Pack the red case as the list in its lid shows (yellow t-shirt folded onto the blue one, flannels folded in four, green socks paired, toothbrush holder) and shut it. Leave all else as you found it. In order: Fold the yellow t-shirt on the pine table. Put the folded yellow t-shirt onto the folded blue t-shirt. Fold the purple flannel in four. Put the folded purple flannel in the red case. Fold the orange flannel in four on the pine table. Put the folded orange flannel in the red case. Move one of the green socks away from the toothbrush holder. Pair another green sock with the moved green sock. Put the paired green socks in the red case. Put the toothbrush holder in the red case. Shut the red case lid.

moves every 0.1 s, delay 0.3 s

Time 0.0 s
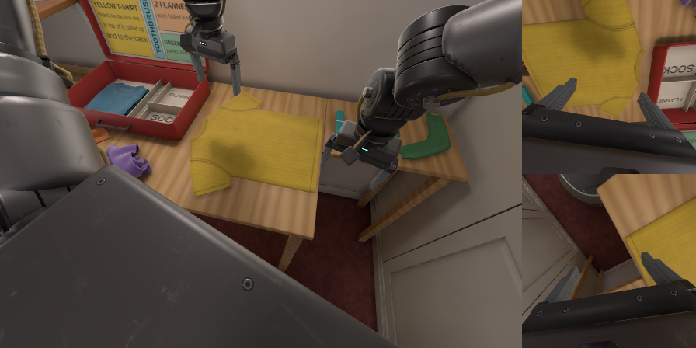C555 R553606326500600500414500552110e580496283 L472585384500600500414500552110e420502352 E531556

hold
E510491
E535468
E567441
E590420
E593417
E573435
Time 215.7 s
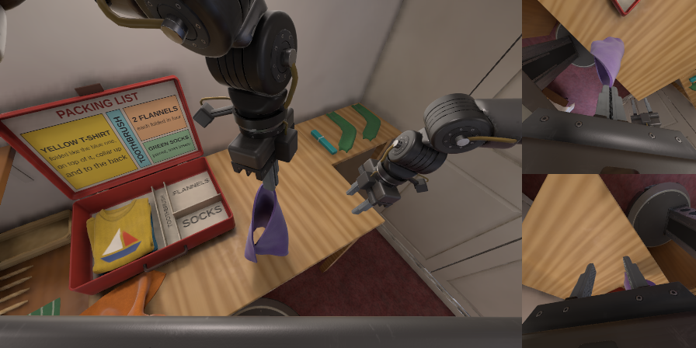C551 R566631331474597502501502400050e636543306 L506579310512599493554500584002e435501322 E500552

L501500501500520500500
L501499501500520500500
L501500501500520500500
L501500501501520500500
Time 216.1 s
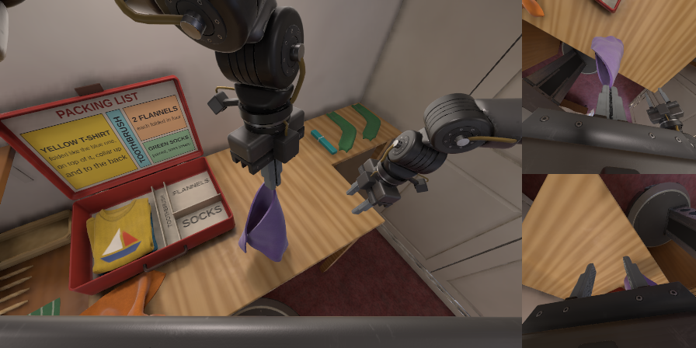C551 R566631331474597502501502400050e636543306 L506579311510599489576500565002e437500321 E500552

L502500501501520500500
L502499501500520500500
L501500501500520500500
L501500501500520500500
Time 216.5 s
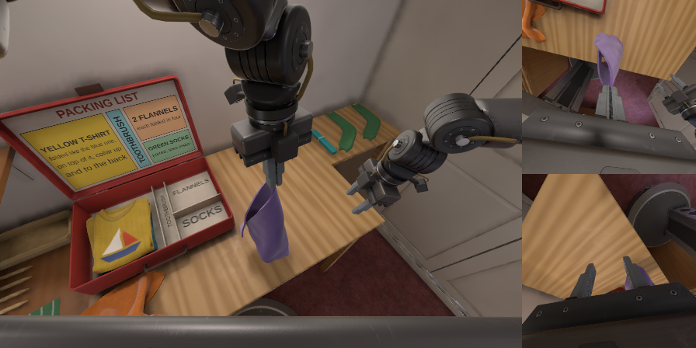C551 R566631331474597502501502400050e636543306 L507579311506599488591499541002e440499320 E500552

L501500501500520500500
L502499501500520500500
L502500501500521500500e510492493
L502500501500521500500
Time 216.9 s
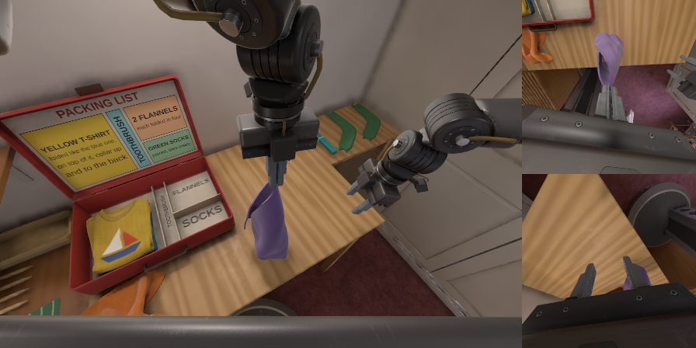C551 R566631331474597502501502400050e636543306 L508579312502599486599500513002e443497319 E500552

L502500501500520500500
L501500501500520500500
L501500501500520500500
L501499501500520500500
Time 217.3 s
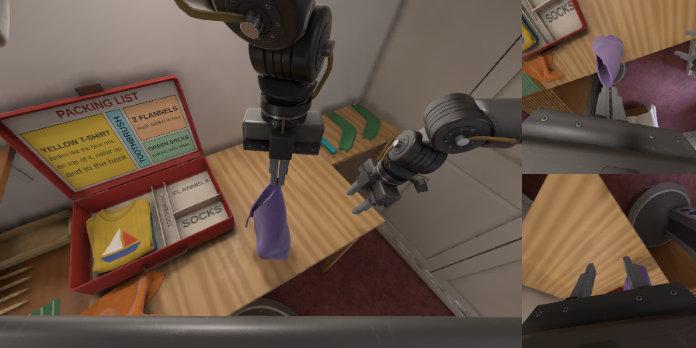C551 R566631331474597502501502400050e636543306 L509579312498599486598500482002e448495317 E500552

L501499501500520500500
L501500501500520500500
L502500501500520500500
L502500501500520500500
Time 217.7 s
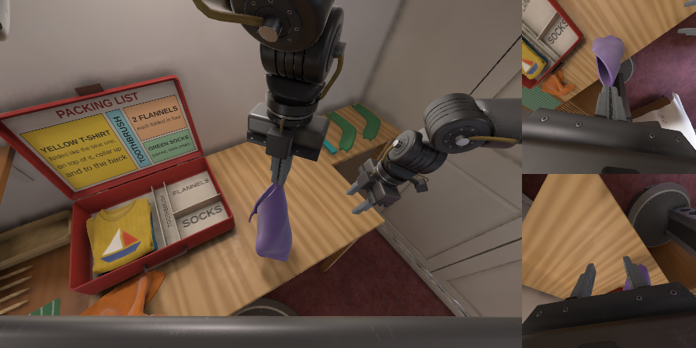C551 R566631331474597502501502400050e636543306 L509579313494599487589500455002e451493314 E500552

L502500501500520500500
L501500501500520500500
L501499501500521500500
R500500500499498503500 L501499501500521500500
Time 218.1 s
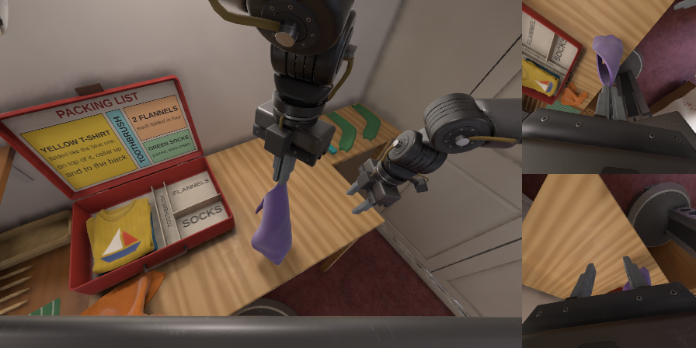C551 R566631331474597502501502400050e636543306 L510579313490599489572500431002e455491312 E500552

R499500500498496507497 L501500501500520500500
R499500499497495509500 L502500501500520500500e506492491
R500500499496495509500 L502500501500520500500
R499499499497496509500 L502500501500520500500
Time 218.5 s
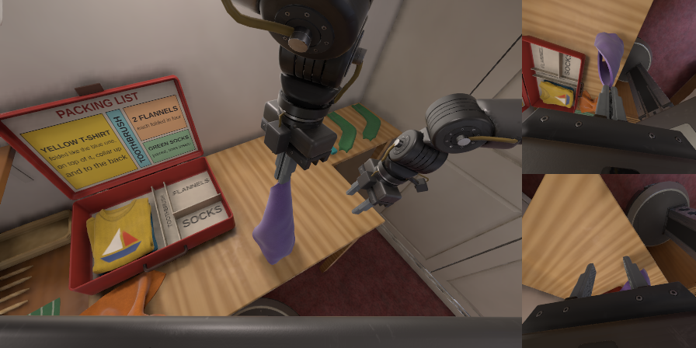C551 R566631331470595500504501400050e638544304 L510579314487599492549499413002e458488309 E500552

R498499499497496509500 L501500501500520499500
R497500498497495508500 L501500501500520499500
R497500498496495508496 L501499501500520500500
R497500498497495509500 L501499501501520500500
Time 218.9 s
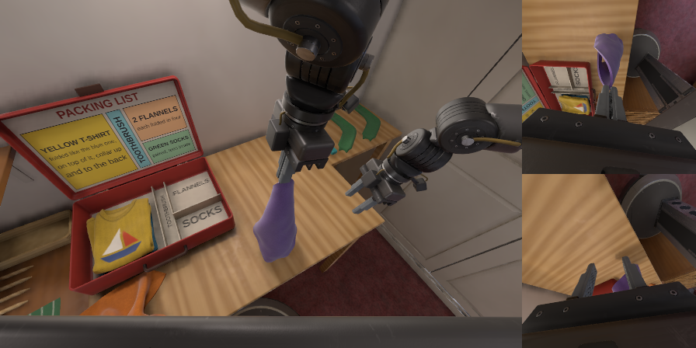C551 R565631331458591493510497401047e641547301 L511579314486599496521499402002e461486305 E500552

R498500498497496509500 L502500501500520500500
R497500497497496509500 L502500501500520500500
R496500497497495508500 L501500501500520500500
R496501497497495508500 L500500501500520500500
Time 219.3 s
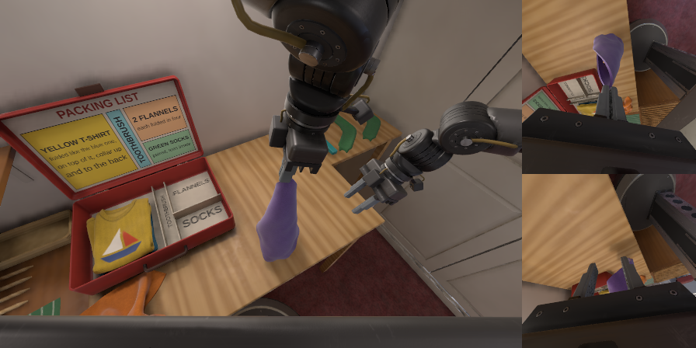C551 R564631330448584485518494402043e642550299 L512579315486599501492500400002e462484302 E500552

R495500497496495508497 L501500501500520500500
R496500497496496509500 L502499501500520500500
R495500497497496509500 L502499501500520500500e501494491
R495500497497495509500 L501500501500520500500
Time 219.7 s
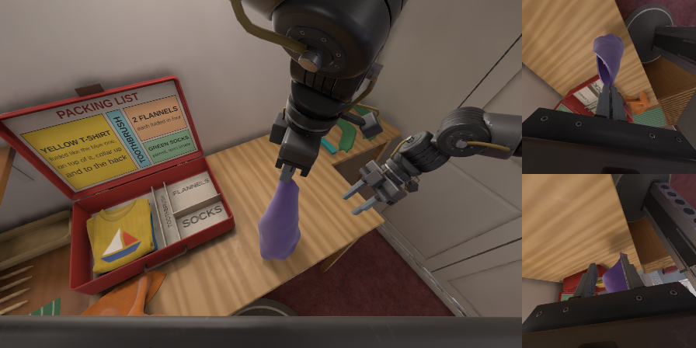C551 R563631329440577477526492404043e642552299 L512579315486599505464499407002e463483300 E500552

R495500496497495508497 L501500501500520500500
R495500496497495508500 L501500501500520500500
R494500496497495508500 L501500501500520500500
R494501496496496509500 L501500501500521500500
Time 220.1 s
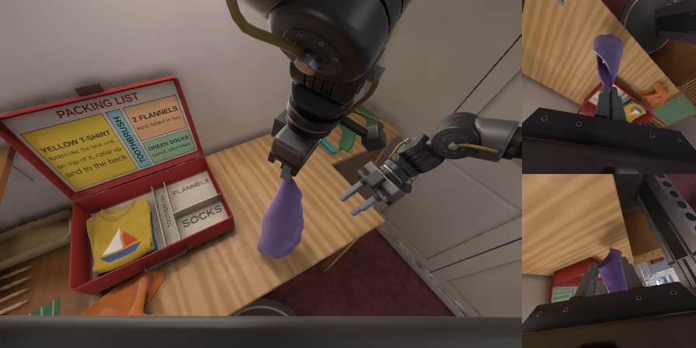C551 R561631328433567470533491406037e641555300 L513579316488599509438499422002e464480297 E500552

R494500496496496509497 L502499501500520499500
R494500495497495509500 L502499501500520500500
R494500496497495508500 L501500501500520500500
R494501495497495508500 L501500501500520500500
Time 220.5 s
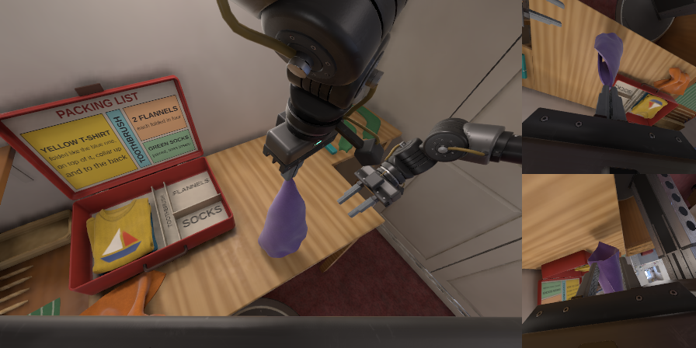C551 R558631326427557462540491409034e639558302 L514579316492599512418500443002e463479296 E500552

R494500495497496508500 L501500501500520500500
R493500495497496509500 L501499502500520500500
R493500495497495509496 L501499501500520500500
R493500495497495509500 L501500501500521500500
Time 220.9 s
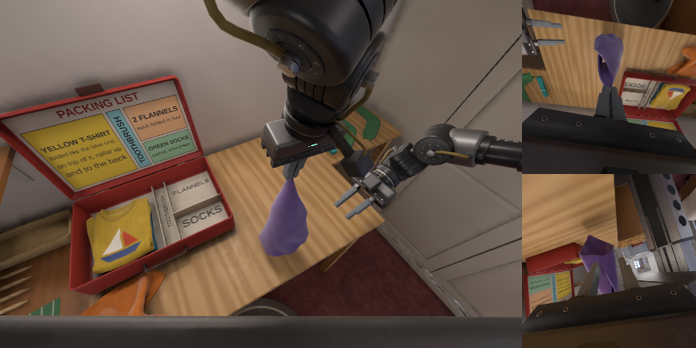C551 R556631324424546454548492412034e637561305 L514579317495599514405499469002e462478295 E500552

R493500495496495508496 L501500501500521500500e497497497
R493501495496495508500 L502500501500520500500
R493500495497496508500 L502499501500520500500
R493500495497496509500 L501500501500520500500
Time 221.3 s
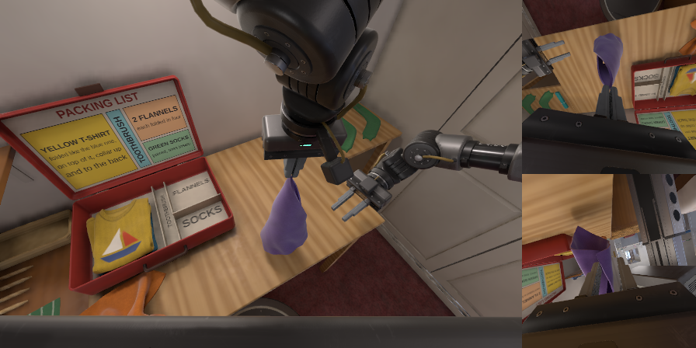C551 R553631322422534447554494416029e633565308 L515579317499599514400499499002e460477294 E500552

R493500495497495509497 L501500501500520500500
R493501495497495508500 L501500501500520500500
R493500495497496508500 L501500501500518500500
R496500497498497505500 L501500501500512500500
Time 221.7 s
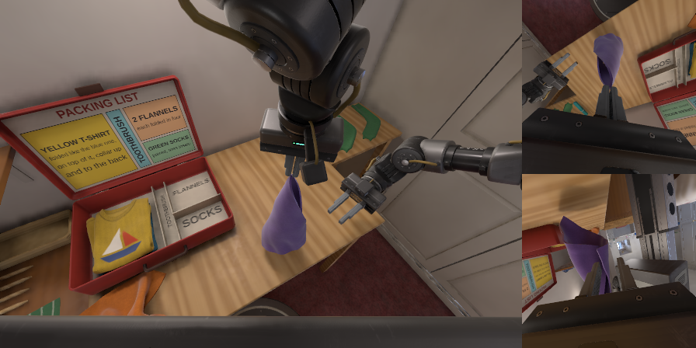C551 R550631320423521440561498420026e629569312 L516579318503599514404499528002e459477294 E500552

R499500499
hold
hold
L499499499
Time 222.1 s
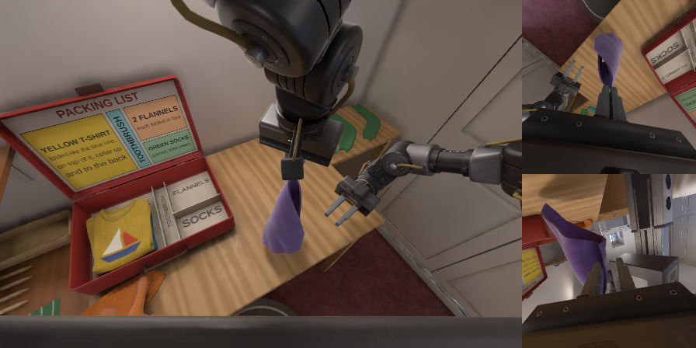C551 R549632319424514437564500423026e625571314 L516579318506599513411499545002e458477295 E500552

hold
R499500499
L500500500
hold
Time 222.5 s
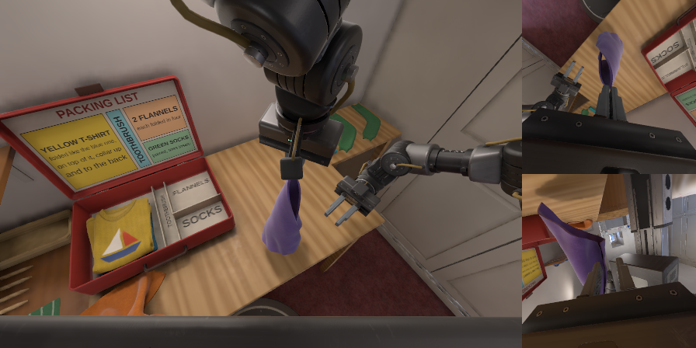C551 R549632319424514437564500423026e625571314 L516579318506599513410499544002e458476295 E500552

hold
hold
hold
hold
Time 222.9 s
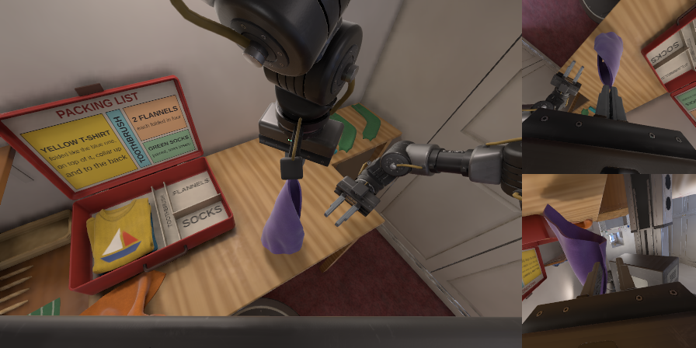C551 R548632318424514437564500423026e625571314 L516579318506599513410499544002e458476295 E500552

hold
hold
hold
hold
